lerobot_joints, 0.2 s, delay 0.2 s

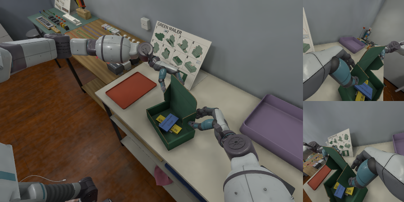R joints 83 59 -86 102 131 -23 0, 663 -113 149, -28 78 -56, 95 32 -2, 34, tips 20 30 153, 30 84 155, 6 84 154. L joints 75 49 -69 90 124 -44 -3, 689 77 152, -45 -68 -58, -84 54 1, 34, tips 20 -30 153, 30 -84 155, 6 -84 154. Torso joints 487. Base. Camera 295 -381 778, 33 57 -75, 81 -58 -7
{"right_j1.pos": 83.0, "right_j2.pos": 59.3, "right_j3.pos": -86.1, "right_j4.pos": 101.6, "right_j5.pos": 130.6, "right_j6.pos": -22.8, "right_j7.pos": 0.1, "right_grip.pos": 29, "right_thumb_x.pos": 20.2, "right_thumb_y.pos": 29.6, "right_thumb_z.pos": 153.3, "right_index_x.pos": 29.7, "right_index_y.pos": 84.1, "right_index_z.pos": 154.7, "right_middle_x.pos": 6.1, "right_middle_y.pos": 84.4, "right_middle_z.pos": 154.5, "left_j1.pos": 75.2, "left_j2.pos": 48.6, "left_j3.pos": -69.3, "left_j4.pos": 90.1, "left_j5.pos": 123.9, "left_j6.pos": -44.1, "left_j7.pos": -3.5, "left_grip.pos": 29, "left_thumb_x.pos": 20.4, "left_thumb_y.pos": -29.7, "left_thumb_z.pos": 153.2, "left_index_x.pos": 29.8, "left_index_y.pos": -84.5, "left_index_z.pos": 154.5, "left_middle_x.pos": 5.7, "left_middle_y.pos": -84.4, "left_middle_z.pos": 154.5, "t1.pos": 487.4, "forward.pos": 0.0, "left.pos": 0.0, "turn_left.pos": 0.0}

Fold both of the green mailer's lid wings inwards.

{"right_j1.pos": 91.0, "right_j2.pos": 59.8, "right_j3.pos": -97.9, "right_j4.pos": 106.2, "right_j5.pos": 121.7, "right_j6.pos": -9.9, "right_j7.pos": 14.7, "right_grip.pos": 23, "right_thumb_x.pos": 21.6, "right_thumb_y.pos": 28.8, "right_thumb_z.pos": 153.1, "right_index_x.pos": 29.7, "right_index_y.pos": 75.8, "right_index_z.pos": 154.7, "right_middle_x.pos": 6.1, "right_middle_y.pos": 76.7, "right_middle_z.pos": 154.5, "left_j1.pos": 75.3, "left_j2.pos": 50.8, "left_j3.pos": -72.0, "left_j4.pos": 95.4, "left_j5.pos": 119.2, "left_j6.pos": -33.8, "left_j7.pos": 5.3, "left_grip.pos": 24, "left_thumb_x.pos": 21.8, "left_thumb_y.pos": -27.9, "left_thumb_z.pos": 153.2, "left_index_x.pos": 29.8, "left_index_y.pos": -76.6, "left_index_z.pos": 154.5, "left_middle_x.pos": 5.7, "left_middle_y.pos": -76.7, "left_middle_z.pos": 154.5, "t1.pos": 487.7, "forward.pos": 0.1, "left.pos": 0.0, "turn_left.pos": 0.0}
